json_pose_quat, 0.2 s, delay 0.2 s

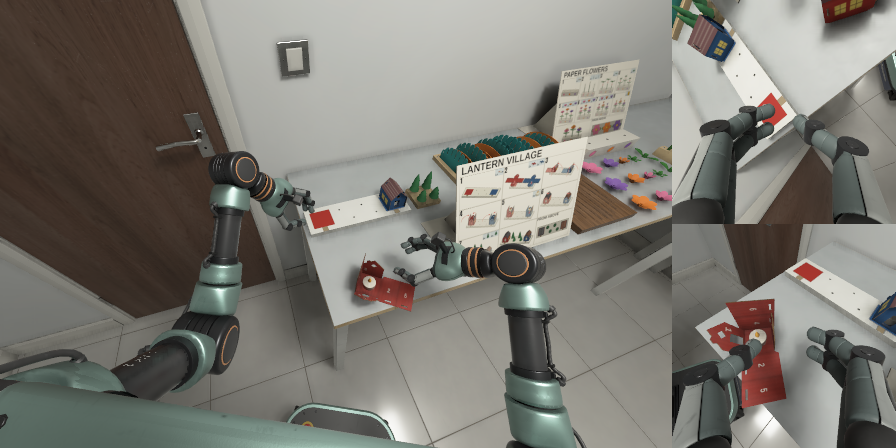R 489 -110 117, 34 71 -62, 93 -35 12, 50, tips 0 -34 145, 12 33 146, -12 33 146. L 577 155 143, 32 -44 -84, -85 26 -46, 20, tips 0 19 145, 12 -18 146, -12 -19 146. Base. Camera 133 14 657, 63 8 -77, 13 -99 0
{"right": {"position": [0.489, -0.110, 0.117], "rotation": [0.204, -0.724, -0.534, -0.386], "gripper": 0.050, "thumb": [0.000, -0.034, 0.145], "index": [0.012, 0.033, 0.146], "middle": [-0.012, 0.033, 0.146]}, "left": {"position": [0.577, 0.155, 0.143], "rotation": [0.009, -0.538, 0.794, -0.283], "gripper": 0.020, "thumb": [0.000, 0.019, 0.145], "index": [0.012, -0.018, 0.146], "middle": [-0.012, -0.019, 0.146]}, "base": [0.000, 0.000, 0.000]}

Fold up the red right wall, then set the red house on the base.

{"right": {"position": [0.487, -0.112, 0.117], "rotation": [0.204, -0.723, -0.534, -0.388]}, "left": {"position": [0.575, 0.153, 0.145], "rotation": [0.011, -0.537, 0.794, -0.283], "gripper": 0.023, "thumb": [0.000, 0.020, 0.145], "index": [0.012, -0.019, 0.146]}, "base": [-0.040, -0.058, 0.039]}
